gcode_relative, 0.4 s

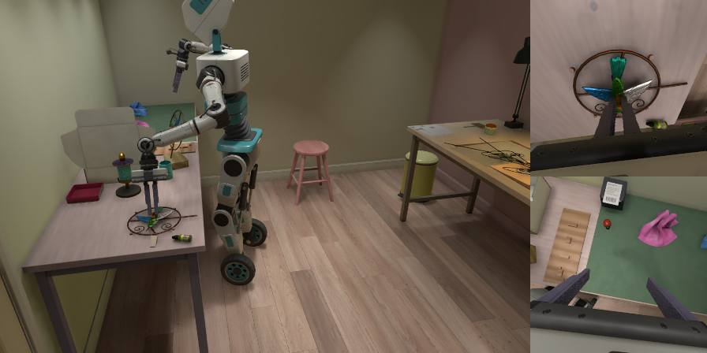R 432 -246 1072, 31 14 -94, 41 -91 0, 128. L 138 754 821, -15 40 -90, -94 -35 0, 13. Base. Camera -532 1921 1579, 17 -88 -43, -98 -18 -2

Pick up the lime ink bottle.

T1 G91 G1 X-0.2 Y0.4 Z0.0 A0.0 B0.0 C-0.2 S128.0
T2 G91 G1 X-0.1 Y0.4 Z0.4 A0.0 B0.0 C0.0 S25.4
